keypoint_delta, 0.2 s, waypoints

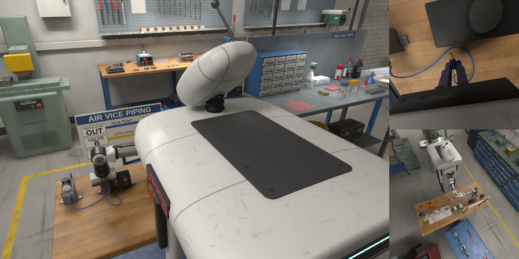R -431 820 945, -5 99 11, 89 0 46, 12. Base. Camera 880, 0 46 89, 100 0 0

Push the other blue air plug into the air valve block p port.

R497511501510500509490500496
